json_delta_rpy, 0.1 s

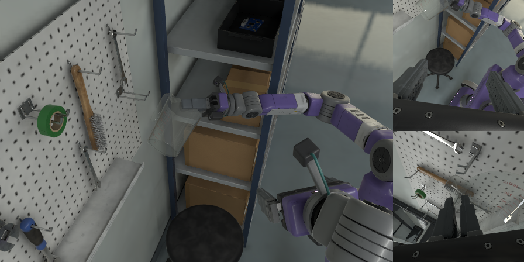R 634 -176 1228, 79 57 24, 49 -33 -81, 12. L 306 202 1435, 30 -69 -65, -87 -48 10, 94. Camera 350 581 1912, 22 -68 -70, -95 -31 0

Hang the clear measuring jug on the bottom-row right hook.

{"right": {"position": {"x": 6.9, "y": -0.4, "z": 8.6}, "rotation": {"roll": 0.6, "pitch": -0.3, "yaw": -0.4}, "grip": 0.00}}
